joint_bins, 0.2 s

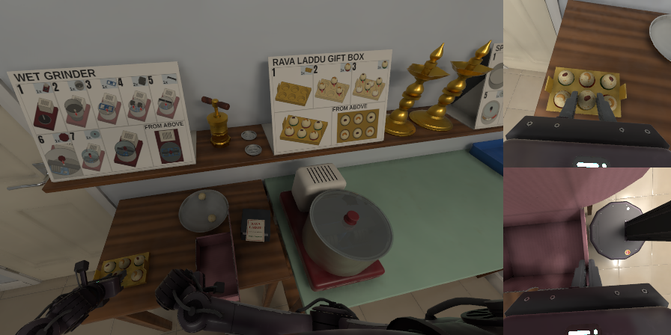R joints 11 -5 -73 81 26 -101 134, 272 108 873, 1 -21 -98, -100 -4 0, 5. L joints -36 50 0 101 -11 -23 56, 397 421 860, 61 5 -79, 9 -100 0, 35. Torso joints 890. Base. Head -9 46. Camera 132 -8 1602, 69 -11 -72, -15 -99 0

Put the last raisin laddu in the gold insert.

128 128 128 128 128 128 128 0 135 124 121 118 131 132 123 77 128 128 128 128 128 128
